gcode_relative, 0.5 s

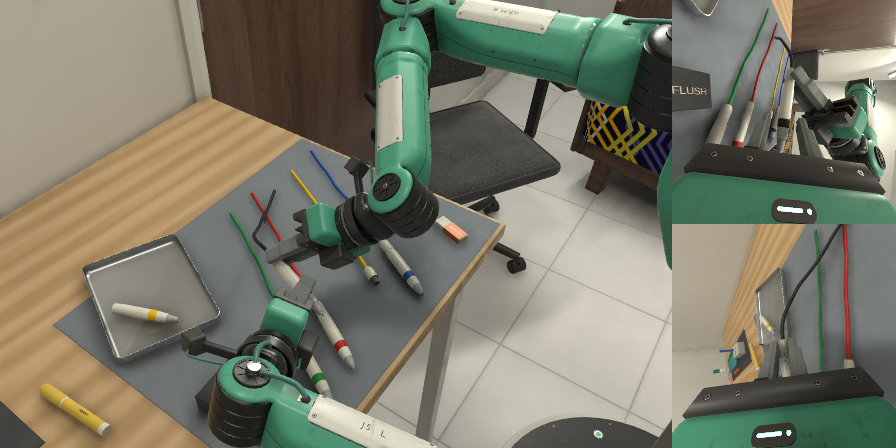R 603 -319 110, 73 -35 -58, -67 -22 -71, 14. L 593 -237 107, -49 -82 -29, -37 -11 92, 38. Camera 703 289 737, -21 -70 -68, -96 30 0

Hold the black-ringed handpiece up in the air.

T1 G91 G1 X0.0 Y0.0 Z0.0 A0.0 B0.0 C0.0 S0.0
T2 G91 G1 X-5.0 Y-7.8 Z-3.5 A0.1 B0.1 C-0.5 S37.7
